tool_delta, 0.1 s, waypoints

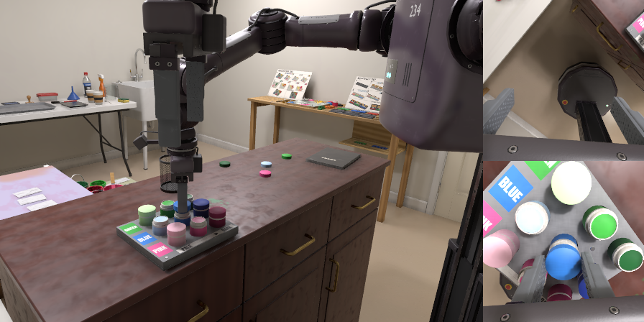R -125 353 737, -1 100 0, -18 0 98, 39. L -62 87 392, 0 100 0, 8 0 100, 110. Base. Camera 429, 1 32 95, 100 -3 0

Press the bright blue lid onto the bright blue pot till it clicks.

R501500507500500500490 L500500500500500500500 B501500500
